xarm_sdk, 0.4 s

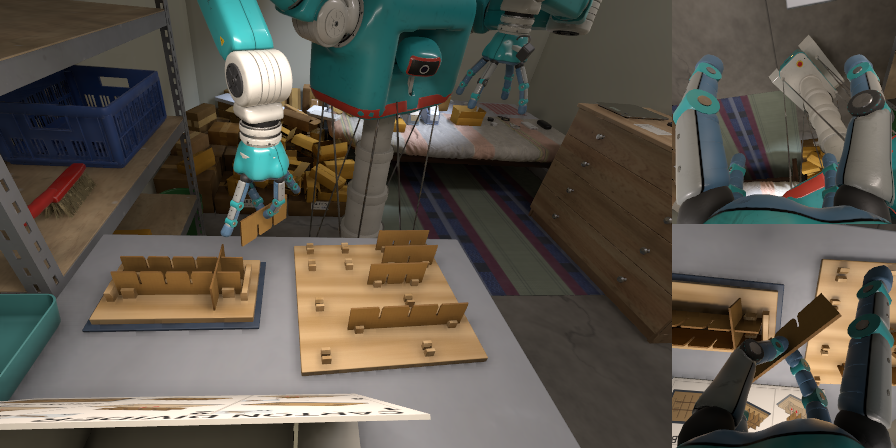R 257 -580 152, -1 1 -100, 97 24 -1, 0, tips 0 -4 123, 85 0 117, 0 7 123, -81 0 120. L 348 -66 299, 0 0 -100, 0 -100 0, 126, tips 0 73 123, 73 0 123, 0 -73 123, -73 0 123. Base. Camera 684 -837 486, -57 58 -58, 66 74 9
right.set_servo_cartesian([256.8, -580.3, 151.7, -179.5, -0.4, 104.0])
right.set_gripper_position(0)
right.move_thumb(0.0, -3.7, 123.2)
right.move_index(85.2, 0.0, 117.4)
right.move_middle(0.0, 7.3, 123.2)
right.move_ring(-81.0, 0.0, 120.0)
left.set_servo_cartesian([348.3, -66.3, 298.9, -180.0, 0.1, 0.0])
left.set_gripper_position(850)
left.move_thumb(0.0, 72.7, 123.1)
left.move_index(72.8, 0.0, 123.1)
left.move_middle(0.0, -72.8, 123.1)
left.move_ring(-72.8, 0.0, 123.1)
base.move(0.0, 0.0, 0.0)

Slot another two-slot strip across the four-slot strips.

right.set_servo_cartesian([239.8, -661.2, 153.2, -179.6, -0.6, 133.6])
right.move_thumb(0.0, 8.0, 115.5)
right.move_index(85.3, 0.0, 117.6)
right.move_middle(0.0, -9.2, 112.4)
right.move_ring(-85.1, 0.0, 117.1)
left.set_servo_cartesian([348.1, -66.5, 299.0, -180.0, 0.1, 0.0])
